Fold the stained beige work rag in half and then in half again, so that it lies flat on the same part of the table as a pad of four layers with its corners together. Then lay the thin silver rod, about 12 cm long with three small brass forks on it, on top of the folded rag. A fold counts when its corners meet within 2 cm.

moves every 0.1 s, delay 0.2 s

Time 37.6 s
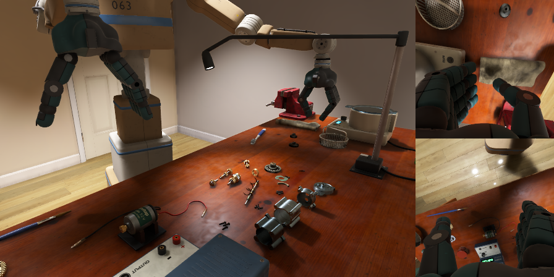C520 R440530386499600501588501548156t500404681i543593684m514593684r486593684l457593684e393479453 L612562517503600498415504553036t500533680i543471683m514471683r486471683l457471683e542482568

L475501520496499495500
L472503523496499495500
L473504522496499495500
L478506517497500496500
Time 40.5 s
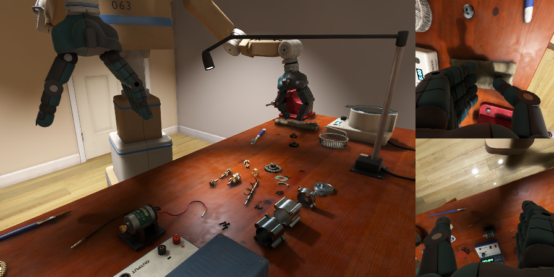C520 R440530386499600500588501548156t500404681i543593684m514593684r486593684l457593684e393479453 L594565527514599492415516551036t500533680i543471683m514471683r486471683l457471683e532494598

L528494482503500505500
L526496482503500505500
L521496485503500503500
L513496491502500501500
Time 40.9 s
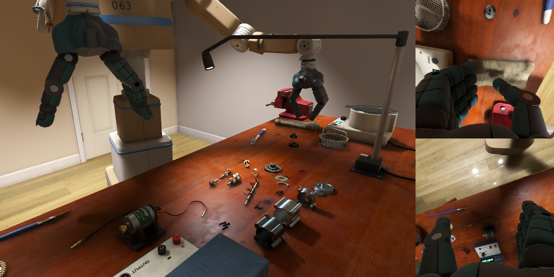C520 R440530386499600500588501548156t500404681i543593684m514593684r486593684l457593684e393479453 L606564520505600496415507551036t500533680i543471683m514471683r486471683l457471683e539487578

L506496495501500500500
L501497499501500500500
hold
L498498501
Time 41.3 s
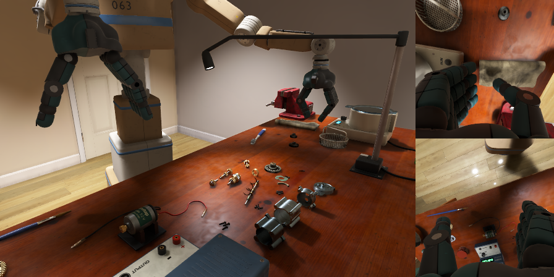C520 R440530386499600500588501548156t500404681i543593684m514593684r486593684l457593684e392480453 L611563517502600498414503552036t500533680i543471683m514471683r486471683l457471683e542482567

hold
hold
L497499501
L497502501
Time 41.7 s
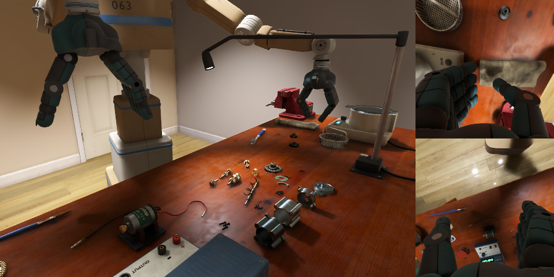C520 R440530386499600500588501548156t500404681i543593684m514593684r486593684l457593684e393479453 L611563516503600499414503552036t500533680i543471683m514471683r486471683l457471683e542482567

L496505501
L495508501499501499500
L495510502
L495509502500501500500
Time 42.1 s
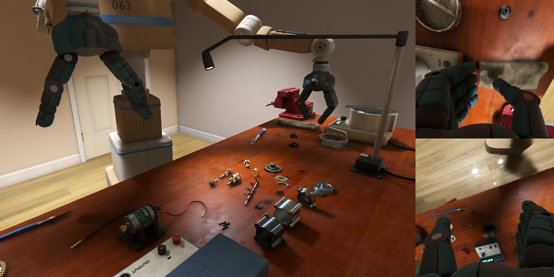C520 R440530386499600500588501548156t500404681i543593684m514593684r486593684l457593684e393479453 L610567516503600498415504552036t500533680i543471683m514471683r486471683l457471683e541483566

L496505500
L496503500
L496500502500500499500
hold
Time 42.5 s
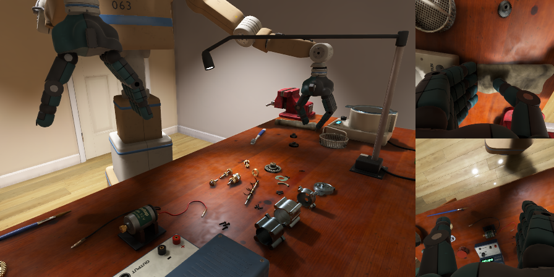C520 R440530386499600500588501548156t500404681i543593684m514593684r486593684l457593684e393479453 L609571516503600498415503553036t500533680i543471683m514471683r486471683l457471683e540483564

hold
hold
hold
hold
L497496501
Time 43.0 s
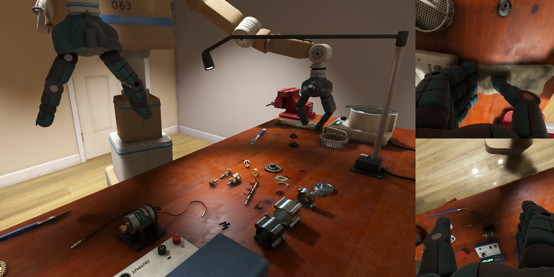C520 R440530386499600501588501548156t500404681i543593684m514593684r486593684l457593684e393479453 L609571516503600498415504553036t500533680i543471683m514471683r486471683l457471683e540484565

hold
hold
L497497501
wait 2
L497498501
L497499501
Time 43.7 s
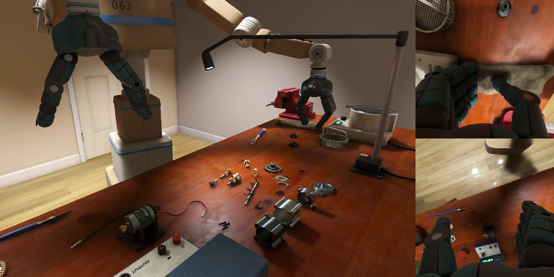C520 R440530386499600500588501548156t500404681i543593684m514593684r486593684l457593684e393479453 L609571516503600498415504553036t500533680i543471683m514471683r486471683l457471683e540484565

L497501502
L497501502
L497502502
L497502502
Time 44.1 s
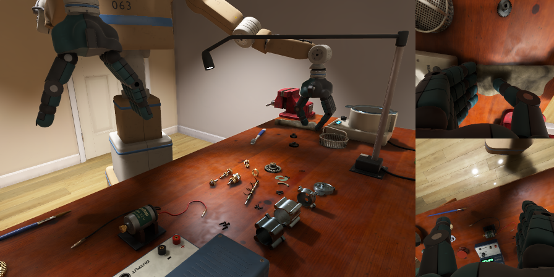C520 R440530386499600500588501548156t500404681i543593684m514593684r486593684l457593684e393479453 L609572516503600498415504553036t500532680i543471683m514471683r486471683l457471683e540484564

L497497501
hold
hold
hold
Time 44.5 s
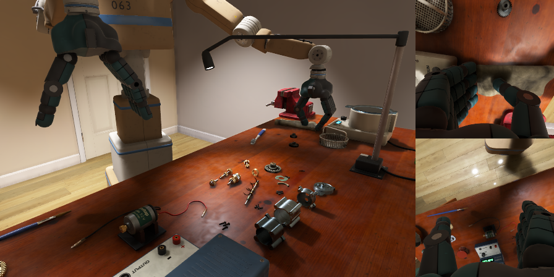C520 R440530386499600501588501548156t500404681i543593684m514593684r486593684l457593684e393479453 L609572516503600498415504553036t500532680i543471683m514471683r486471683l457471683e540484563

L497497502
hold
Lt500499500i500501500m500501500r500501500l500501500
L497499502t500495500i500505500m500505500r500505500l500505500
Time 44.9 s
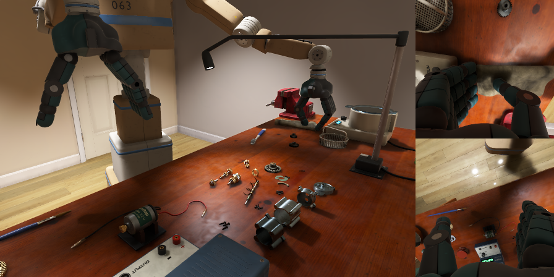C520 R440530386499600501588501548156t500404681i543593684m514593684r486593684l457593684e393479453 L609572516503600498415504553036t500532680i543471683m514471683r486471683l457471683e540484564

hold
Li500505500m500505500r500505500l500505500
L498499501t500495500i500505500m500505500r500505500l500505500
L498500501t500495500i500505500m500505500r500505500l500505500
Li500505500m500505500r500505500l500505500
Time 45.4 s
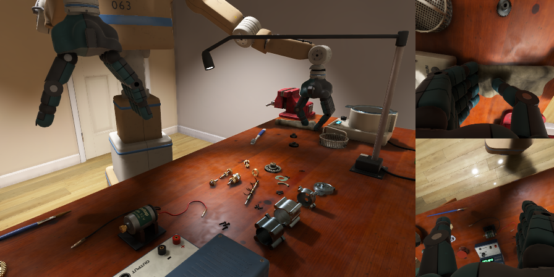C520 R440530386499600500588501548156t500404681i543593684m514593684r486593684l457593684e393479453 L609572516503600498415504553027t500529680i543476683m514476683r486476683l457476683e540484563

Lt500496500i500505500m500505500r500505500l500505500
Lt500496500i500505500m500505500r500505500l500505500
Lt500496500i500505500m500505500r500505500l500505500
Lt500496500i500505500m500505500r500505500l500505500
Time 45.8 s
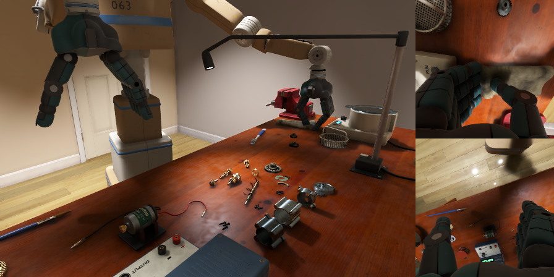C520 R440530386499600501588501548156t500404681i543593684m514593684r486593684l457593684e393479453 L609572516503600498415503553019t500526680i543481683m514481683r486481683l457481683e540484563

Lt500496500i500505500m500505500r500505500l500505500
Lt500496500i500505500m500505500r500505500l500505500
L498500501i500505500m500505500r500505500l500505500
Lt500496500i500505500m500505500r500505500l500505500
